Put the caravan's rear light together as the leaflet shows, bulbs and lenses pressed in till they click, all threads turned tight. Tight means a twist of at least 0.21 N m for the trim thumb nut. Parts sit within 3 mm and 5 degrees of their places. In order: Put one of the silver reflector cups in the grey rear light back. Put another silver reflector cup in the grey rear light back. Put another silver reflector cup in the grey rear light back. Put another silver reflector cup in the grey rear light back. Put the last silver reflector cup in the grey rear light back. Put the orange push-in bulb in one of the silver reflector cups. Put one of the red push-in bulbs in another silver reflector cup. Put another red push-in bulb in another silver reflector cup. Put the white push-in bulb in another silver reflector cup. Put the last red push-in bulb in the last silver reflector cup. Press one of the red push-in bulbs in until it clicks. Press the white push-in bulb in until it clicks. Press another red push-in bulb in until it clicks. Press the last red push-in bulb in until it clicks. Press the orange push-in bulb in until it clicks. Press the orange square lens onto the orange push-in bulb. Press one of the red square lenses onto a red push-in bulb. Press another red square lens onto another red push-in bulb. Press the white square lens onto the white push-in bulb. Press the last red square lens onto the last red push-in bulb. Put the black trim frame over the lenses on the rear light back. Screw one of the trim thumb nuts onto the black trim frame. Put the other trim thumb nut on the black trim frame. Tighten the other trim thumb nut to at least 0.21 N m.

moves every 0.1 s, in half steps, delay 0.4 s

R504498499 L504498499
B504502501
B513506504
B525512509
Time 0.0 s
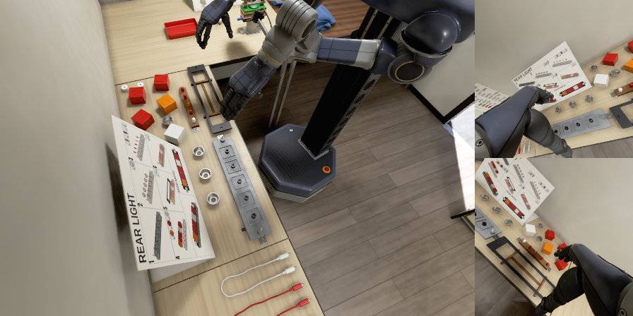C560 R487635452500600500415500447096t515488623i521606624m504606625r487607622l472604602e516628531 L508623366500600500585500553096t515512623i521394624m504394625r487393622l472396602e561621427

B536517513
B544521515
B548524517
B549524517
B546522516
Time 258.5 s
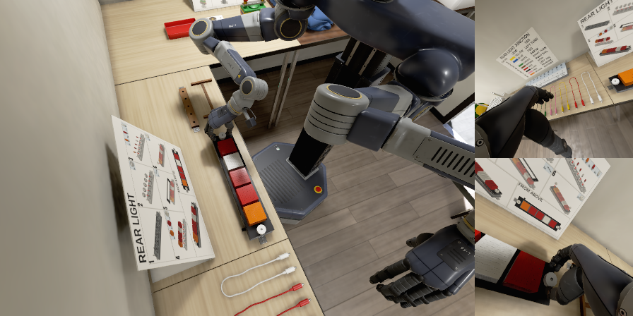C560 R491685381500600500402500482034t510520624i524569625m506569625r490540566l478539559e477633453 L582623265500600500579500561096t515512623i521394624m504394625r487393622l472396602e549583325

R469500509
R481498471
R503500450
R525500465t502501500
R534498494t506505500e499508468
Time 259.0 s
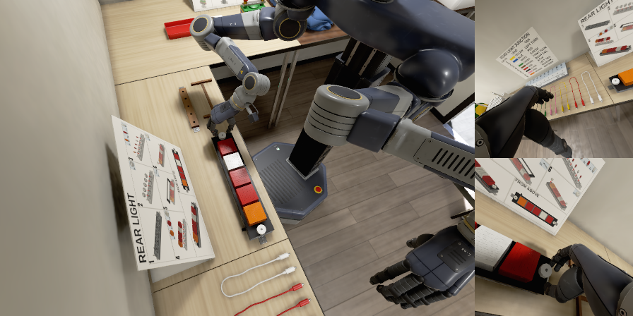C560 R492685386500600500402500482030t516525624i524570625m506569625r490540566l478539559e478632457 L582623265500600500579500561096t515512623i521394624m504394625r487393622l472396602e549583325

R522498530e501498515
R500500551t500501500e504488552
R480500539
R469500509
R481500473
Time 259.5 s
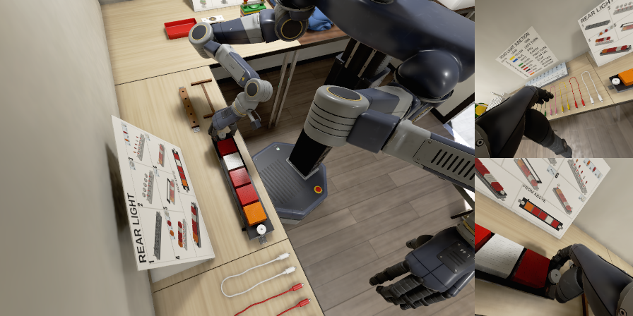C560 R495685380500600500402500482031t515524624i524569625m506572626r490540566l478539559e477634449 L582623264500600500579500561096t515512623i521394624m504394625r487393622l472396602e549584325

R503500450
R525500463
R534498494t506504500e499508468
R523498532t503503500e500494513
R500500553t501501500
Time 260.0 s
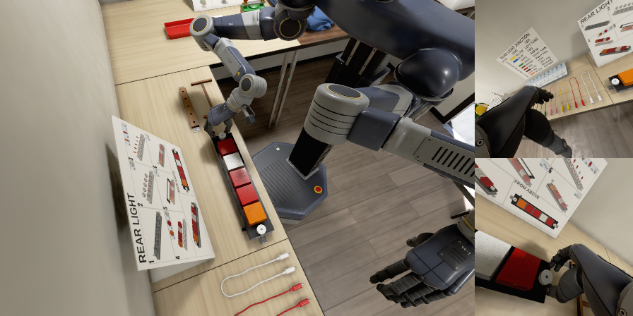C560 R491685383500600500402500482032t510522624i524569625m506569625r490540566l478539559e477632456 L582623265500600500579500561096t515512623i521394624m504394625r487393622l472396602e549583325

R478500540
R467500514
R476498498
hold
hold
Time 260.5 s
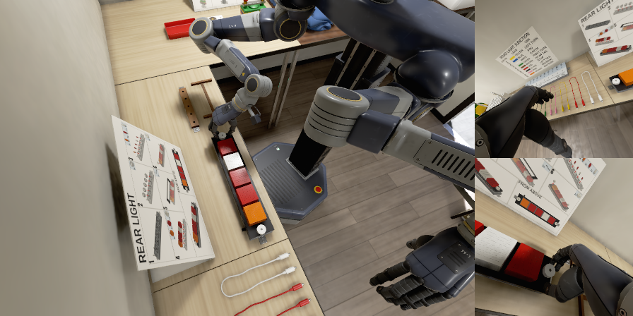C560 R494685386500600500402500482031t515525624i524572626m506570625r490540566l478539559e477632454 L582623265500600500579500561096t515512623i521394624m504394625r487393622l472396602e549583325

R501500502
hold
R503498497
R507498474
R513500455
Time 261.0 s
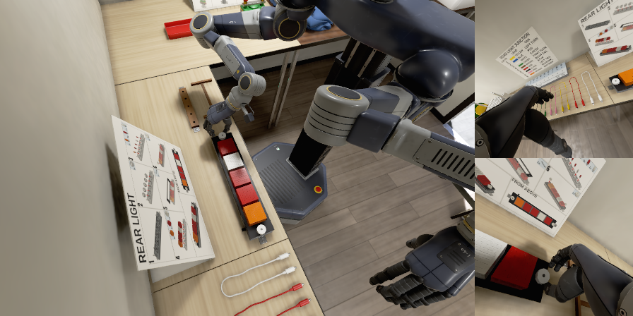C560 R490685386500600500402500482029t515525624i524569625m506569625r490540566l478539559e478631459 L582623265500600500579500561096t515512623i521394624m504394625r487393622l472396602e549583325

R527500464e496510444
R535500491
R521498528t503503500
R500498551t500501500
R478500540m500496499
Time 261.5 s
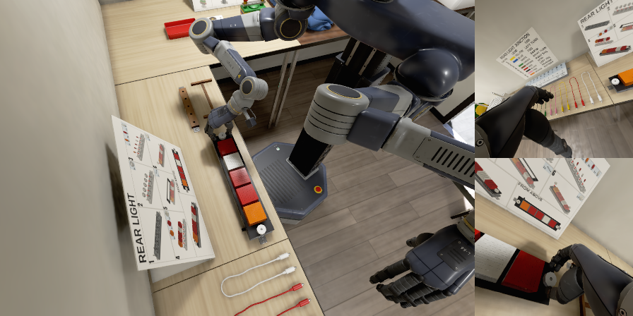C560 R492685380500600500402500482033t511521625i524569625m506569625r490540566l478539559e477632453 L582623265500600500579500561096t515512623i521394624m504394625r487393622l472396602e549583325

R468500512
R481500473e494494479
R503500450e492504443
R525500463t502500500
R536500493t507504500
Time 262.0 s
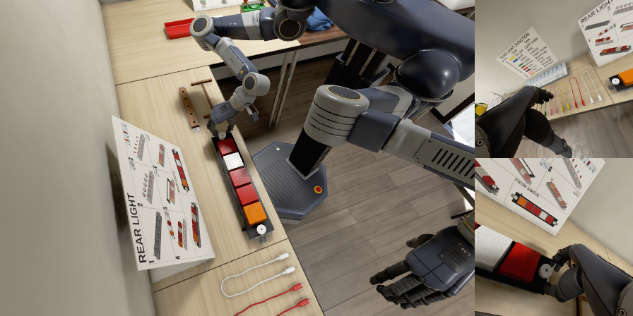C560 R492685386500600500402500482030t515525625i524570625m506569625r490540566l478539559e478632457 L582623265500600500579500561096t515512623i521394624m504394625r487393622l472396602e549583325

R522498530
R500498551t501501500m500499500
R478500540t499500500e502480552
R467500510e499480526
R481498473e496496478
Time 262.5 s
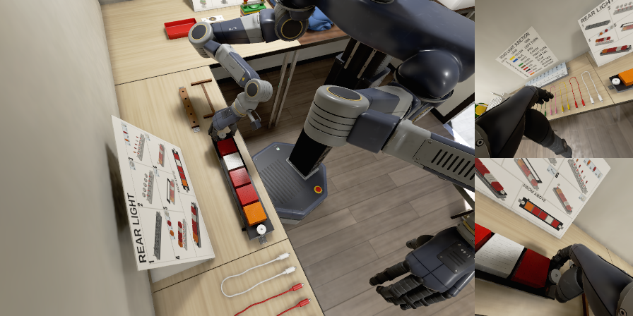C560 R495685380500600500402500482032t515524625i524569625m507572626r490540566l478539559e477633449 L582623264500600500579500561096t515512623i521394624m504394625r487393622l472396602e549583325

R503500450e494510444
R525500465t502501500
R536500493t506505500
R522498530
R500498553
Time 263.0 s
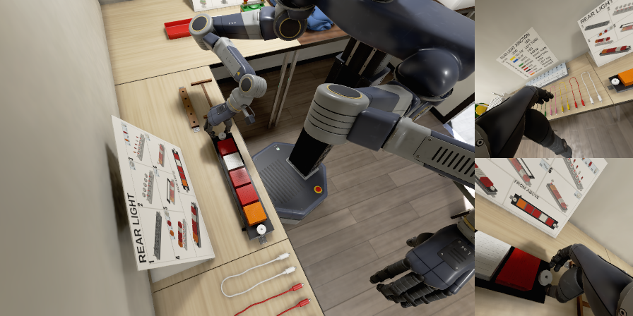C560 R490685384500600500402500482030t513523625i524569625m507569625r490540566l478539559e477631456 L582623265500600500579500561096t515512623i521394624m504394625r487393622l472396602e549583325

R480500539m499496499e502480551
R467500510
R481500471
R503500450
R525500465m500501500
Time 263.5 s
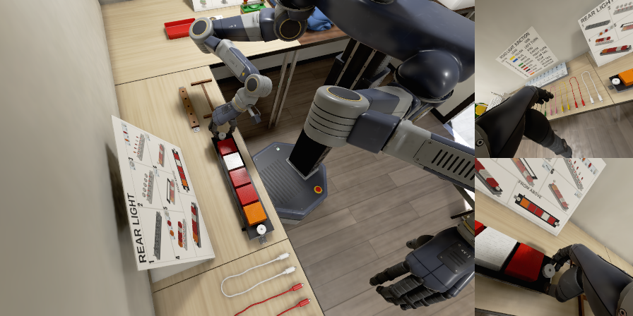C560 R494685386500600500402500482031t515525625i524572626m507570625r490540566l478539559e477633454 L582623265500600500579500561096t515512623i521394624m504394625r487393622l472396602e549583325

R534500494
R522498530t503503499e501498515
R500498551t500501500m500499500e502484551
R478500538e502478551
R469500509t499499500
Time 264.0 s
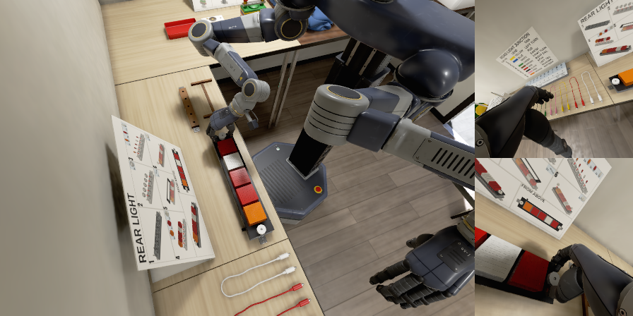C560 R494685380500600500402500482031t515523625i524569625m506569625r490540566l478539559e477633450 L582623265500600500579500561096t515512623i521394624m504394625r487393622l472396602e549583325

R481500473
R504500452
R525498465
R534498494t506505500
R522500530
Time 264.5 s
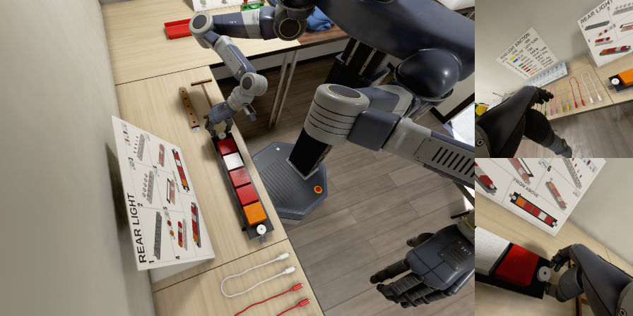C560 R490685385500600500402500482030t515524625i524569625m506569625r490540566l478539559e477630457 L582623265500600500579500561096t515512623i521394624m504394625r487393622l472396602e549583325

R500500551t501501500e502484551
R480500537
R469500509
R481500473
R504498452
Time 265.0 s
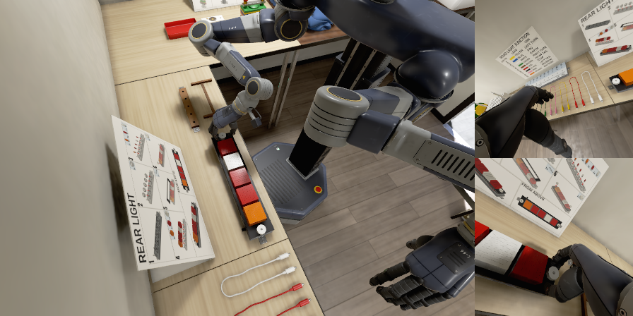C560 R495685383500600499402500482032t515525624i524572626m506571626r490540566l478539559e477633451 L582623264500600500579500561096t515512623i521394624m504394625r487393622l472396602e549583325

R525498465t502501500
R534500494t505505500e501508468
R522500530
R500498551t500501500
R478498540m500496499
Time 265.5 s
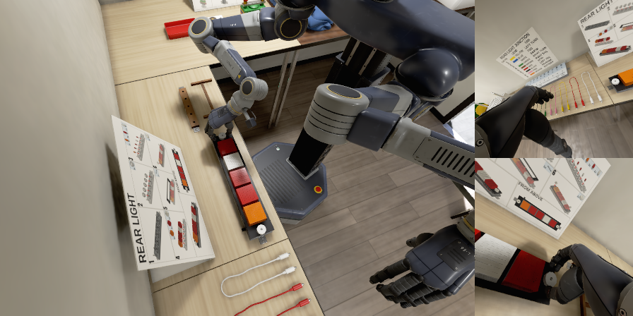C560 R492685380500600500402500482033t512520625i524569625m506569625r490540566l479539559e477631452 L582623265500600500579500561096t515512623i521394624m504394625r487393622l472396602e549583325

R467500514t500499500
R477500500
hold
R499498498
Rm500501500
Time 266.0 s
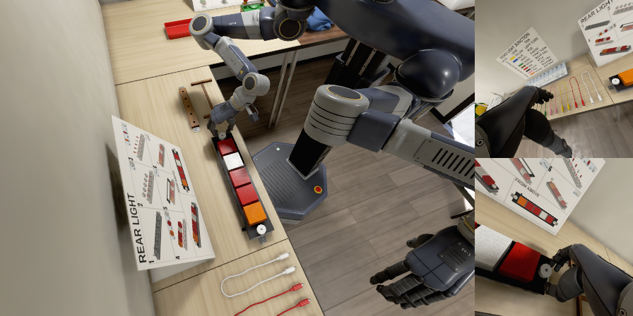C560 R492685387500600500402500482029t515525625i524570625m506569625r490540566l478539559e477631457 L582623265500600500579500561096t515512623i521394624m504394625r487393622l472396602e549583325

R503498497
R507500474
R515500454e492510439
R528500466e494508444
R533498492t506504500
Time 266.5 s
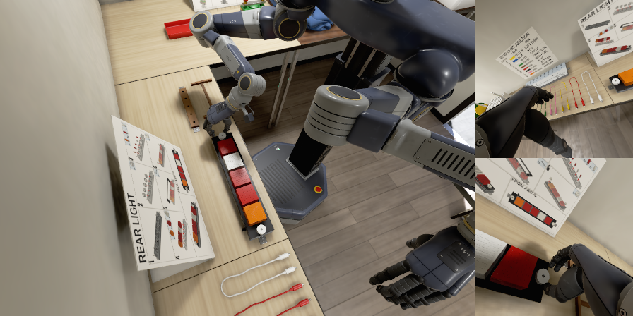C560 R490685386500600500402500482030t515524625i524569625m506569625r490540566l478539559e477630459 L582623265500600500579500561096t515512623i521394624m504394625r487393622l472396602e549583325

R522500530
R500500553t500501500m500499500
R478500540m500496499
R467500510
R480498473e495492481
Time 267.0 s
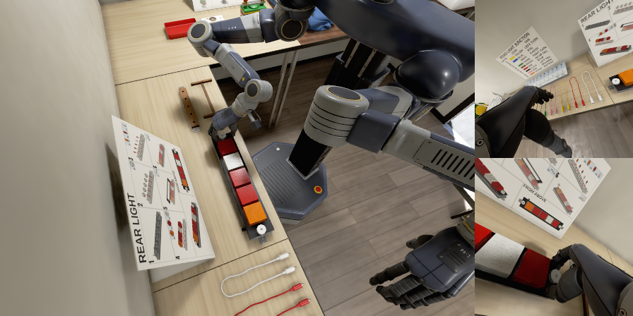C560 R495685380500600500402500482032t516524625i524569625m507572626r490540566l479539559e476632448 L582623264500600500579500561096t515512623i521394624m504394625r487393622l472396602e549584325

R503498450e492504443
R525500463e497512446
R537498491t509504500
R524498530t505503499
R500500551t501501500
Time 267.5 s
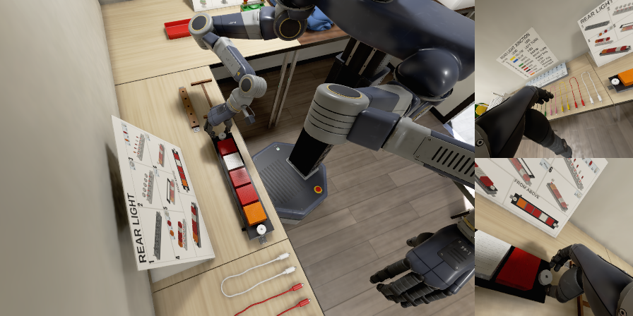C560 R490685383500600500402500482032t509522624i524569625m507569625r490540566l478539559e477630456 L582623265500600500579500561096t515512623i521394624m504394625r487393622l472396602e549583325

R478500540m499496499
R468500512
R480500473e496494478
R503500450e492504443
R525498463e497512446
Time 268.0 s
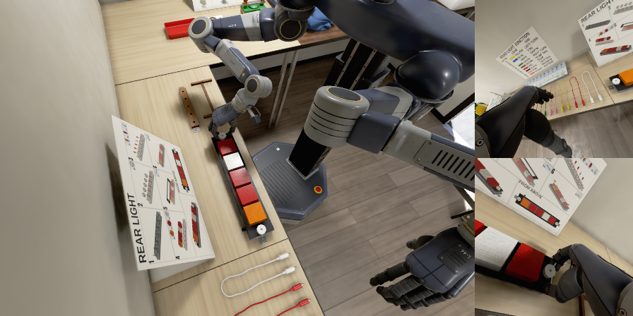C560 R494685385500600500402500482031t516525624i524572626m507570625r490540566l478539559e477631454 L582623264500600500579500561096t515512623i521394624m504394625r487393622l472396602e549583325

R535498491t508504500e502514470
R524498530e503502514
R500498553e506490551
R478500540e503482554
R470500511t500499500m500499500
